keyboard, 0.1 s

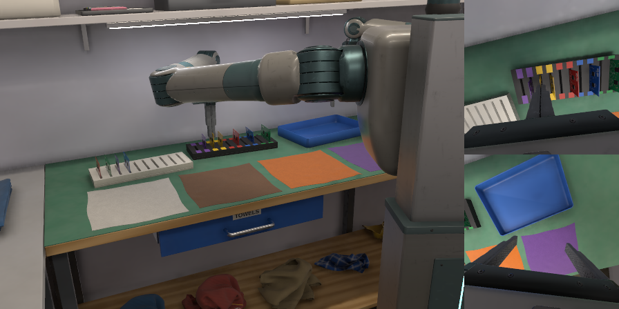R 416 375 1532, 0 100 0, 100 0 -4, 128. L -93 463 1505, 0 100 0, 95 0 31, 1. Base. Camera 534, -1 34 94, 100 4 0

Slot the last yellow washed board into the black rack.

L> f2 w1
